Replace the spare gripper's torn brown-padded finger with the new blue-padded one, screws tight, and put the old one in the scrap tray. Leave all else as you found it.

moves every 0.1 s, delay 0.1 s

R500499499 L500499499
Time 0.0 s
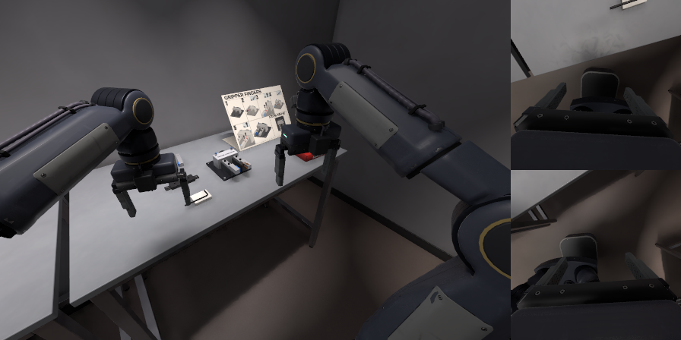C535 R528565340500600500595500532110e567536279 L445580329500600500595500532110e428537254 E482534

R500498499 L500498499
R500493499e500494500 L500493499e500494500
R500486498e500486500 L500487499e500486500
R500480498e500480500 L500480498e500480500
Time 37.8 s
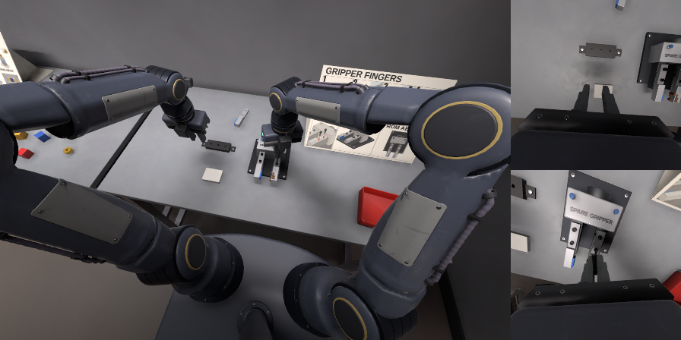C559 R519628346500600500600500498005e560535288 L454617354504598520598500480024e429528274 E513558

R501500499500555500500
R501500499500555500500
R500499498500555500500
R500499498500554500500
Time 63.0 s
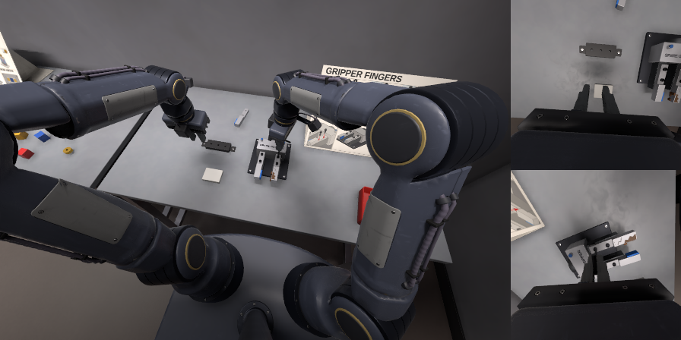C559 R521627353499600500447500415005e547535287 L454617354504598520598500480024e429528274 E513558

R502508499500506500500
hold
R501501499500500500500
hold
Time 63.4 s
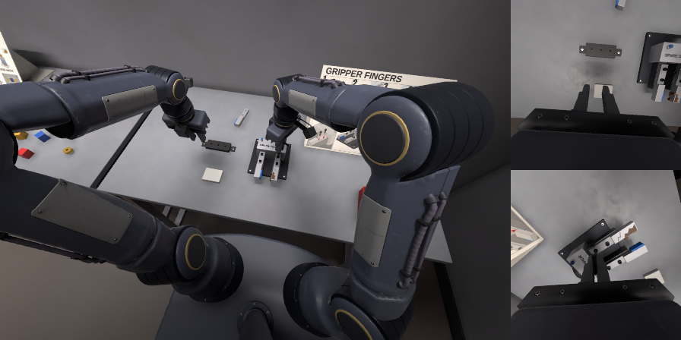C559 R521630353499600500434500425005e546536287 L454617354504598520598500480024e429528274 E513558

R501501499500496500500
R501501499500477500500
R501501499500456500500
R501501499500444500500
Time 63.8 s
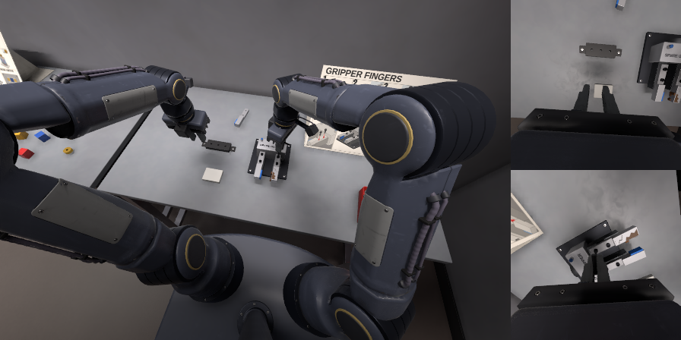C559 R521630353500600500460500408005e548536288 L454617354505598520598500480024e429528274 E513558

R501501499500443500500
R501501499500442500500
R501501499500443500500e519505508
R501501499500442501500
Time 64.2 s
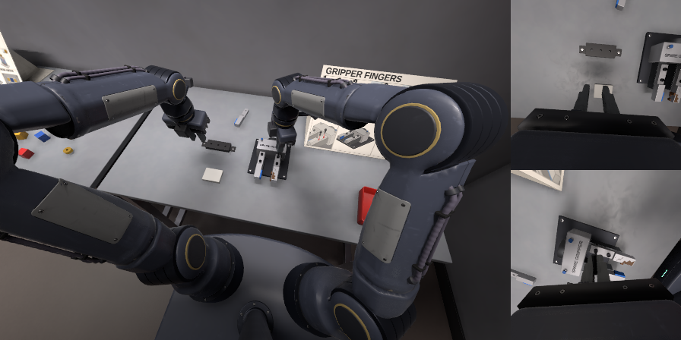C559 R521630353500600500540500408005e555537291 L454617354505598520598500480024e429528274 E513558

R501501499500442501500
R500501499500443500500
R500501499500443500500
R500501499500442500500
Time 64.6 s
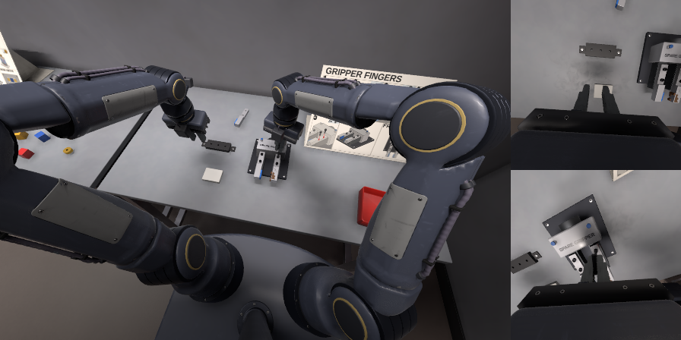C559 R521630353500600500594500467005e561540294 L454617354505598520598500480024e429528274 E513558

R500501499500442500500
R500501499500442500500
R500501499500442501500
R500501499500442501500
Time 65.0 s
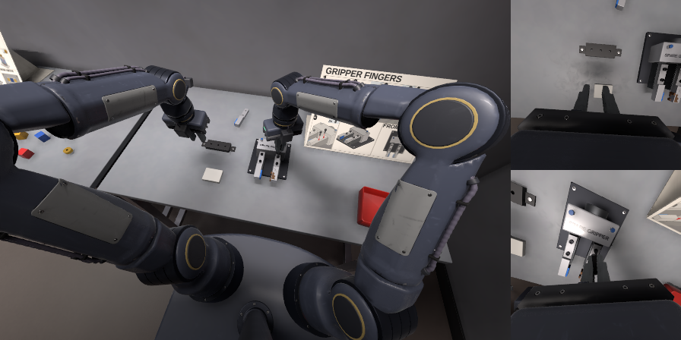C559 R521630353501600500593500537005e565541296 L454617354505598520598500480024e429528274 E513558

R500501499500442500500e515511509
R500501499500443500500
R500501499500443501500
R500501499500443501500
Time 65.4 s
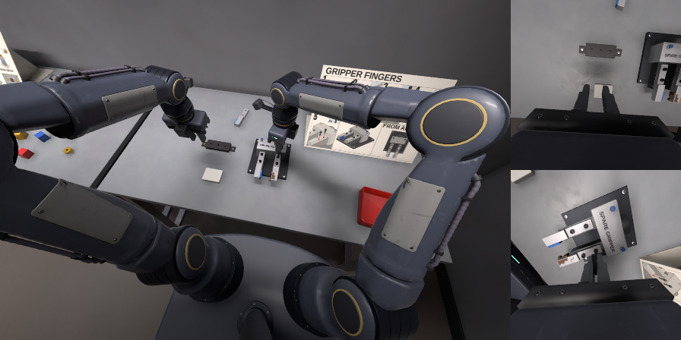C559 R521629353501600500525500597005e572546300 L454617354504598520598500480024e429528274 E513558

R500501499500443501500
R500501499500444500500
R500501499500442500500
R500501499500443501500
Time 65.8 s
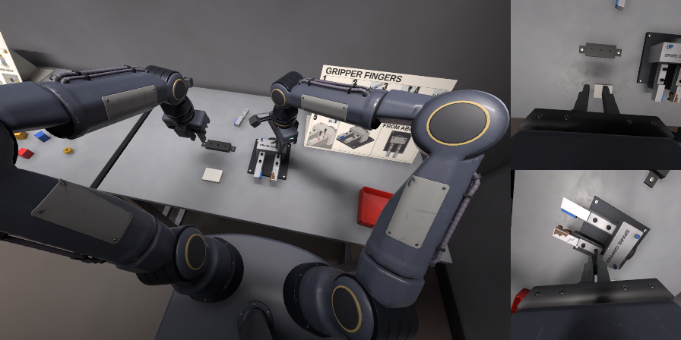C559 R521629353501600500456501590005e575549301 L454617354504598520598500480024e429528274 E513558

R501501499500443501500e514514508
R501501499500442501500
R501500499500447501500
R500497499500465500500
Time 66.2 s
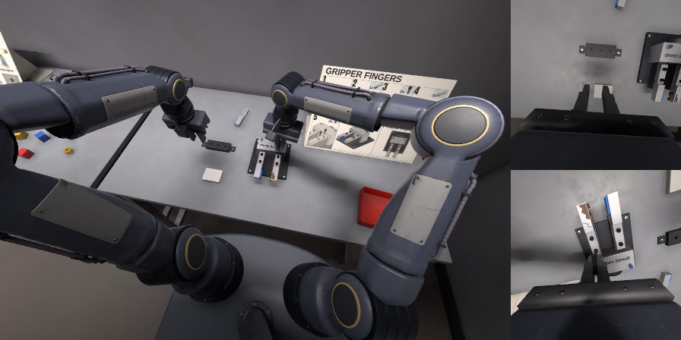C559 R521630353500600500404500529005e579554304 L454617354504598520598500480024e429528274 E513558

R500493499500490500500
R500493499500520500500
R500496499501542500500
R501499499501553500500
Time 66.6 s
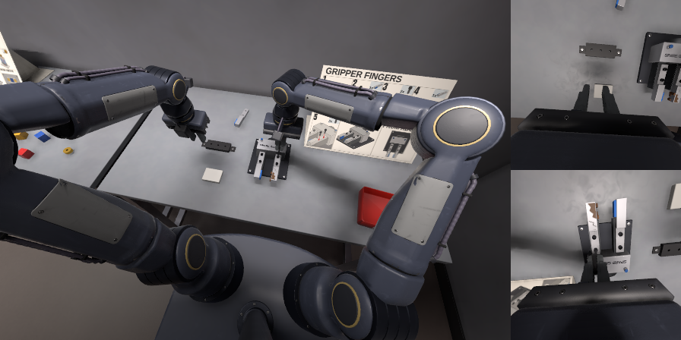C559 R521628353500600500405500530005e580554304 L454617354504598520598500480024e429528274 E513558

R501499499500555500500
R500499499500557500500e492492495
R500499499500555500500
R501499499500556500500
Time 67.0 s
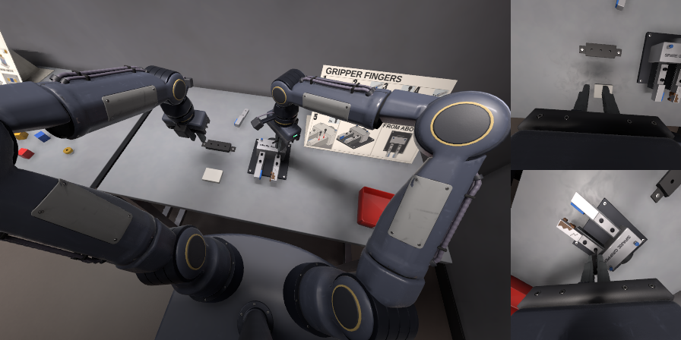C559 R521628353501600500465500594005e575549301 L454617354504598520598500480024e429528274 E513558

R501499499500555500500
R500499499500556500500
R500499499500555500500
R500499499500555500500
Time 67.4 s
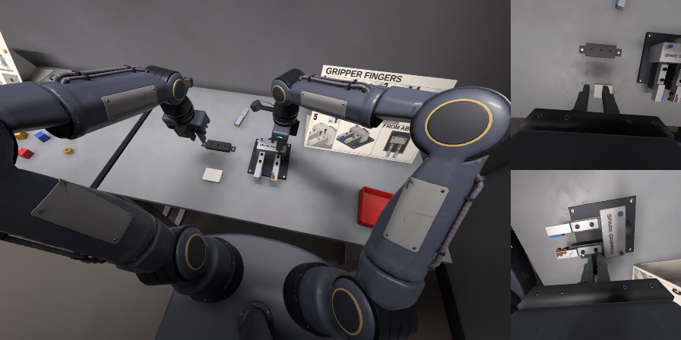C559 R521628353500600499535500594005e572546299 L454617354504598520598500480024e429528274 E513558

R501500499500555500500
R501499499500556500500
R501499499500557500500
R501499499500555500500e490495495
